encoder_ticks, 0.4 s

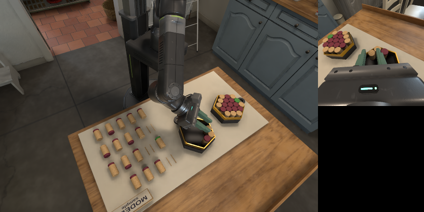R joints 51 49 78 70 58 65, 542 -341 83, 78 32 -55, 36 -93 -2, 30. Torso joints 472. Base. Camera 565 -695 632, -32 45 -83, 77 63 4
2624,2605,2938,2849,2709,2789,30,472,0,0,2048

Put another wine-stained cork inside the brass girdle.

2600,2544,2947,2632,2652,3058,39,472,0,0,2048
